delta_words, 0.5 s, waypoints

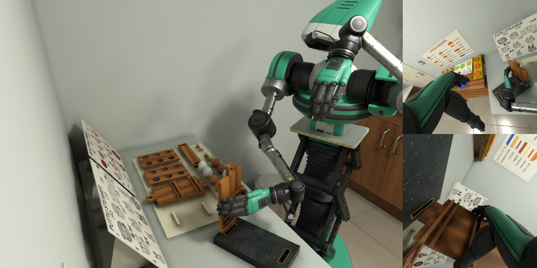R 72 670 824, -80 17 57, -58 1 -82, 96, tips 16 -20 119, 21 114 120, 5 114 122, -12 114 117, -28 104 102. L 317 318 773, 0 100 0, 67 0 75, 96, tips 15 12 123, 21 -106 124, 4 -106 125, -13 -107 122, -28 -104 102. Base. Camera 829, -2 44 90, 100 4 0

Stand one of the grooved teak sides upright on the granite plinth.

R right 1 down 8 tipleft 1t495521505i499482505m499489502r501492503l500500500 L right 0 B500500500
